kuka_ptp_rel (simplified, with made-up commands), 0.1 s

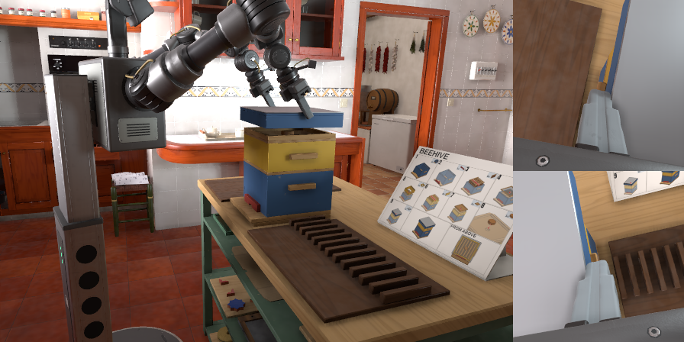R joints 144 51 -129 124 -73 -4 -9, 525 -402 374, 52 -16 -84, -27 -96 1, 0. L joints 122 -13 -104 75 -69 3 -14, 601 -115 374, 53 -13 -84, -25 -97 -1, 0. Torso joints 824. Base. Camera -302 -1294 470, 56 80 -23, 82 -57 1

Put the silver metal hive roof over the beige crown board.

R: PTP_REL {A1 0.03, A2 0.10, A3 -0.02, A4 0.02, A5 -0.01, A6 -0.01, A7 -0.06}
L: PTP_REL {A1 0.02, A2 -0.08, A3 0.00, A4 -0.06, A5 -0.02, A6 0.02, A7 0.01}
